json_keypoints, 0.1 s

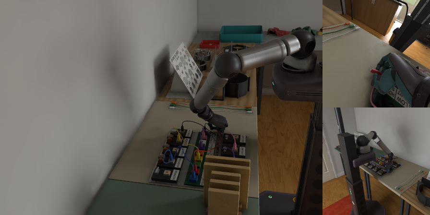R 396 -61 10, 7 -31 -95, -98 -21 0, 2, tips 18 34 106, 18 58 108, 6 44 66, -10 40 59, -21 40 54. Base. Camera 279 1360 885, 25 -85 -46, -97 -25 -6
{"arm": {"points": [388.0, -24.0, 124.0, 407.2, -58.6, 10.1, 385.6, -63.2, 10.0], "thumb": [18.0, 33.7, 106.1], "index": [18.3, 58.0, 107.7], "middle": [6.2, 43.6, 66.3], "ring": [-9.6, 40.4, 59.4], "little": [-21.2, 39.9, 53.6]}, "base": [0.0, 0.0, 0.000]}

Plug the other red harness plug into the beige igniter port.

{"arm": {"points": [388.4, -25.0, 169.9, 405.6, -56.9, 55.0, 385.9, -60.6, 54.9], "thumb": [18.0, 36.7, 105.0], "index": [18.7, 54.2, 105.9], "middle": [6.2, 44.6, 64.8], "ring": [-9.7, 41.0, 58.8], "little": [-21.2, 40.8, 52.8]}, "base": [-0.1, 0.0, 0.000]}
